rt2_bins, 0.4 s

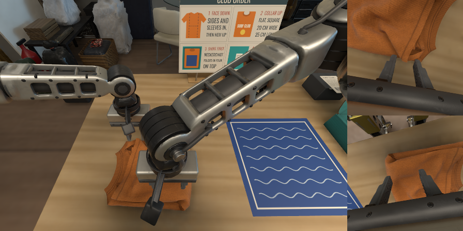R 229 12 905, -4 0 -100, 0 100 0, 58. L 389 123 865, -9 0 -100, -1 100 0, 37. Base. Head 0 50. Camera 117 0 1295, 64 0 -77, 0 -100 0

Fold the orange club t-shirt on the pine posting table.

0 126 101 123 129 121 128 121 128 128 112 128 128 128 170 128 128 128 128 128
